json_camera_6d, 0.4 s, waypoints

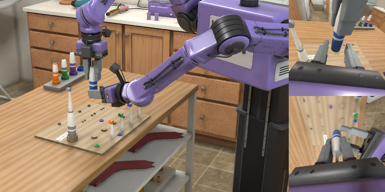R -173 -67 1580, 0 93 37, 94 13 -32, 25. L -160 -14 1588, -71 -2 71, 69 -26 68, 42. Base. Camera 742, 0 -93 -37
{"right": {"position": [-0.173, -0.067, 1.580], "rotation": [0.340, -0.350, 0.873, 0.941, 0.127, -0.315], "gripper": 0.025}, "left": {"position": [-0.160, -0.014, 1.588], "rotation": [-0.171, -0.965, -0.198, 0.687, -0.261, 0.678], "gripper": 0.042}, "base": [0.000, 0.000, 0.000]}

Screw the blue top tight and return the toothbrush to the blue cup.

{"right": {"position": [-0.173, -0.067, 1.580], "rotation": [0.340, -0.350, 0.873, 0.940, 0.127, -0.315], "gripper": 0.016}, "left": {"position": [-0.171, -0.018, 1.598], "rotation": [-0.170, -0.965, -0.198, 0.686, -0.260, 0.679], "gripper": 0.018}, "base": [0.000, 0.000, 0.000]}
